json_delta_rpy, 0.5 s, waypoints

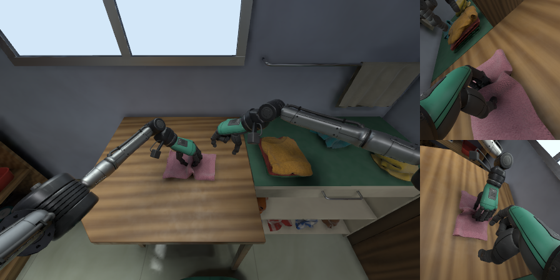R 517 -52 932, 3 6 -100, 41 91 7, 39, tips 14 10 124, 15 84 125, 7 43 74, -10 41 66, -22 39 60. L 548 90 798, 0 0 -100, -2 100 0, 20, tips 16 -36 120, 21 -69 124, 4 -72 124, -12 -74 121, -28 -76 109. Base. Head 0 41. Camera 108 -1 1376, 71 0 -70, 0 -100 0

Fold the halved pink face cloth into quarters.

{"right": {"position": {"x": 1.3, "y": 0.3, "z": 0.0}, "rotation": {"roll": 0.2, "pitch": 0.4, "yaw": -0.3}, "thumb": {"thumb_x": 0.1, "thumb_y": -0.3, "thumb_z": 0.0}, "index": {"index_x": 0.0, "index_y": 0.2, "index_z": 0.0}, "middle": {"middle_x": 0.1, "middle_y": 0.1, "middle_z": -0.2}, "ring": {"ring_x": 0.0, "ring_y": 0.1, "ring_z": 0.0}, "little": {"little_x": 1.0, "little_y": 0.2, "little_z": -0.2}}, "left": {"position": {"x": -0.7, "y": 2.7, "z": -2.8}, "rotation": {"roll": 0.5, "pitch": 0.4, "yaw": 0.7}, "grip": 0.66, "thumb": {"thumb_x": -1.5, "thumb_y": 30.7, "thumb_z": 3.8}, "index": {"index_x": 0.0, "index_y": -16.1, "index_z": 1.6}, "middle": {"middle_x": 0.0, "middle_y": -10.6, "middle_z": 1.9}, "ring": {"ring_x": 0.0, "ring_y": -6.8, "ring_z": 0.0}, "little": {"little_x": 0.0, "little_y": -6.8, "little_z": 0.0}}, "base": {"forward": -0.1, "left": 0.3, "turn_left": 0.0}}
